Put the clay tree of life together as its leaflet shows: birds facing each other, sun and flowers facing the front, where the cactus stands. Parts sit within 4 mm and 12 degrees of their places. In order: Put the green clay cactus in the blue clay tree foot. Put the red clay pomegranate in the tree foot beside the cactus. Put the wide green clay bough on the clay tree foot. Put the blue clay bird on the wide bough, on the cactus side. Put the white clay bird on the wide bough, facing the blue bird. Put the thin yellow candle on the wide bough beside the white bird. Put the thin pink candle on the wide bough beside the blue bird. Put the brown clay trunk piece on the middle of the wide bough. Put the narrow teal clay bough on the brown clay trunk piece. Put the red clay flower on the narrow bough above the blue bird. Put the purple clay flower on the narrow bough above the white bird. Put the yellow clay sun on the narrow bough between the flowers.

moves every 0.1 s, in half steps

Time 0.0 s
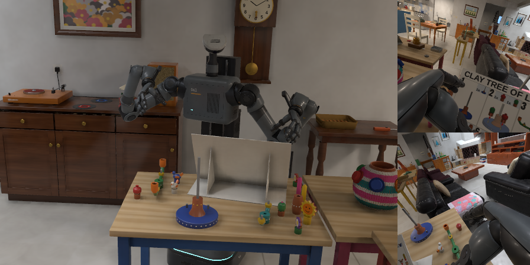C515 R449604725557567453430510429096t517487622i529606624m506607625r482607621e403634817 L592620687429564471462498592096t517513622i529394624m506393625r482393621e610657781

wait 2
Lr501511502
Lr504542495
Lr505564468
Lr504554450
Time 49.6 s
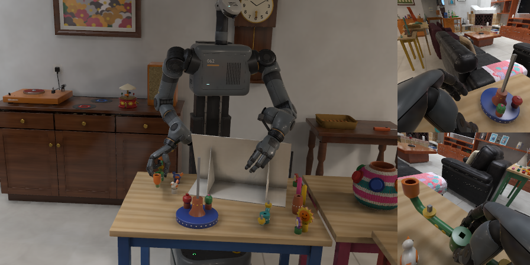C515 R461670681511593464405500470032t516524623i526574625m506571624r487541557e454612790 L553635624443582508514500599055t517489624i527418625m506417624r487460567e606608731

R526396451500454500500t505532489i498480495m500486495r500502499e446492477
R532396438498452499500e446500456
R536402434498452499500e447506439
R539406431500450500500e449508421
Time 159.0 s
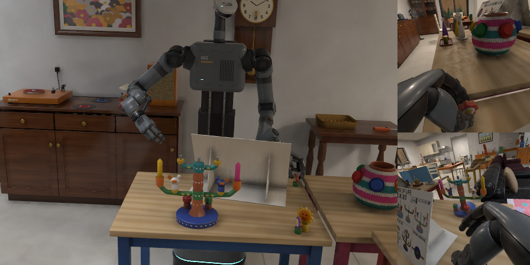C515 R460635699572569505506500400039t517519624i526575625m506575625r487540567e417600810 L618675696504584447400500493022t517471623i525433624m506433624r487460566e597620809

Lm500499500
Lt500500501i500503500m500503500
Lt500496500i499506500m500505500
Lt500495500
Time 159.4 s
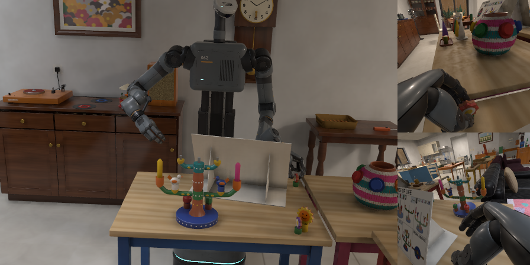C515 R460635699572569505506500400039t517519624i526575625m506575625r487540567e417600810 L618675697503584447400500493020t517472624i525435625m506435624r487460567e597620809

Lt500495500i499506500m500505500
Lt500496500i499506500m500505500
Lt500496500i499506500m500505500
Lt500495500i499506500m500505500
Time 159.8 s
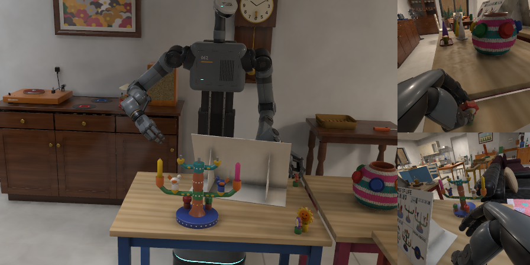C515 R460635699572569505506500400039t517519624i526575625m506575625r487540567e417600810 L618675697503584447400500493010t517467624i525441625m506440625r487460567e597620809

Lt500498499i500503499m500501499
Lt502484495i499509497m500506497r500500498
Lt504472488i499514494m500512494r500500497
Lt505465483i499518492m500515492
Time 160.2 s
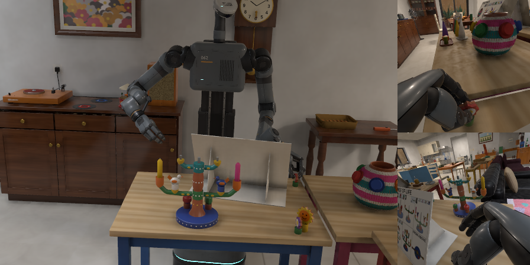C515 R460635699572569505506500400039t517519624i526575625m506575625r487540567e417600810 L618675697503584447400500493007t516466623i524443625m506442624r487460565e597620809

Lt505467484r500500497
Lt505467484i498520491m500516492r500500497
hold
Lr500500497
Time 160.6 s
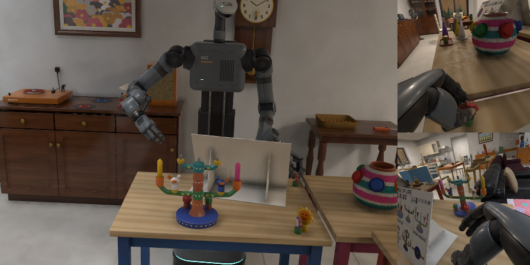C515 R460635699572569505506500400039t517519624i526575625m506575625r487540567e417600810 L618675697503584447400500493006t516465623i524443625m506442624r487459562e597620809

L500494500
L500478500
L498456499500504500500r500499497
L492428493500512500500e518494510
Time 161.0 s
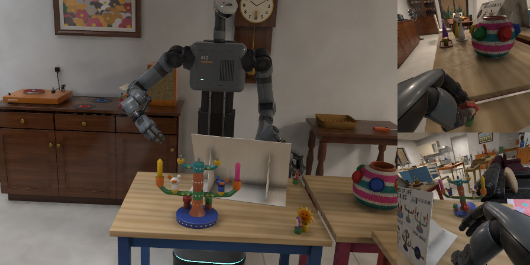C515 R460635699572569505506500400039t517519624i526575625m506575625r487540567e417600810 L617670696503584447400500494006t516465623i524443625m506442624r487459559e597620810

L483408483500522500500e529492506
L472394471500528500500e531492495
L463390463500532500500r500499499e530496481
L456388456500534500500e530500465
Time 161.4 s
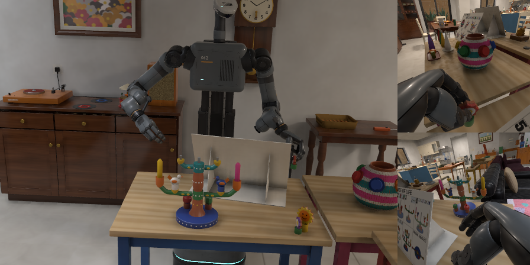C515 R460635699572569505506500400039t517519624i526575625m506575625r487540567e417600810 L612648691492584447401500514006t516464623i524443625m506442624r487458557e604618809

L451392452500534500500e530504450
L448394450500536500500e528504434
L446398446500536500500e523504422
L443402443500534500500e518500409
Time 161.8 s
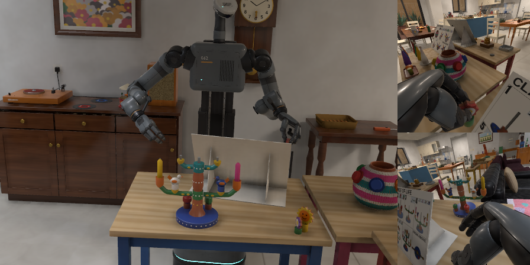C515 R460635699572569505506500400039t517519624i526575625m506575625r487540567e417601810 L600625681479584451408500539006t516464623i524443625m506442624r486458557e609619795

L439406439500534500500e511496399
L436412437500534500500e506492392
L432414435500534500500e499486388
L427420432500534500500e492478387
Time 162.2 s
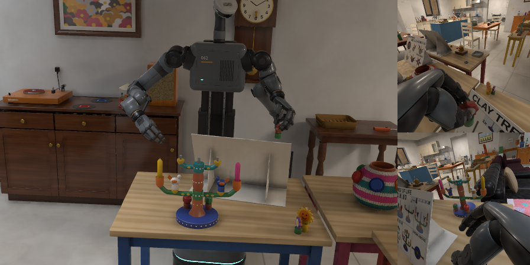C515 R460635699572569505506500400039t517519624i526575625m506575625r487540567e417601810 L585606667468585458421500561006t516464623i524443625m506442624r486458557e611617772

L425428427500536500500e486470390
L421434423499536502500e479466392
L419442422499534502500e474460401
L413452420500534500500
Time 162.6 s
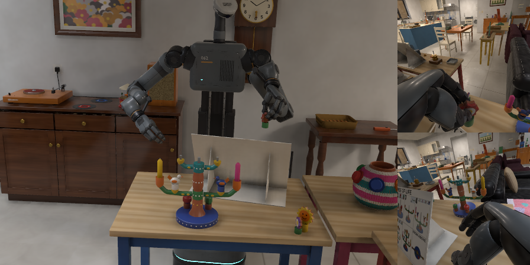C515 R460635699572569505506500400039t517519624i526575625m506575625r487540567e417601810 L568592652458585468439500579006t516464623i524443625m506442624r486458557e606610749

L410466417500534500500
L407480412499534502500
L407494412499534502500
L409510413499534502500
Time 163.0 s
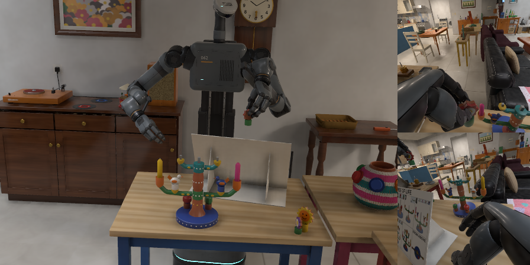C515 R460635699572569505506500400039t517519624i526575625m506575625r487540567e417600810 L548586634451585480462500592006t516464623i524443625m506442624r486458556e597599732

L409528413499534502500
L413546417499534502500
L419560425499534502500
L433572437499530502500
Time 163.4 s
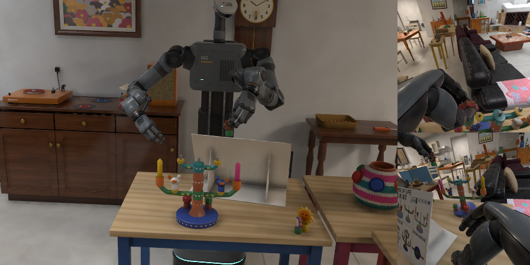C515 R460635699572569505506500400039t517519624i526575625m506575625r487540567e417600810 L529594617448585494487499599006t516464623i524443625m506442624r486458556e586589721

L448574450499526502500
L468562470497518500500
L486544485497510500500
L497524495499504502500t506468485
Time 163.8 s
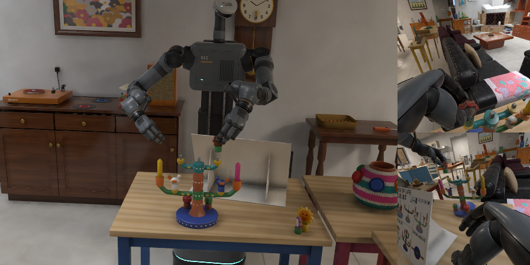C515 R460635699572569505506500400039t517519624i526575625m506575625r487540567e417600810 L521607610447585501502500600006t516464623i524443625m506442624r486458556e578582717

hold
hold
hold
hold
hold
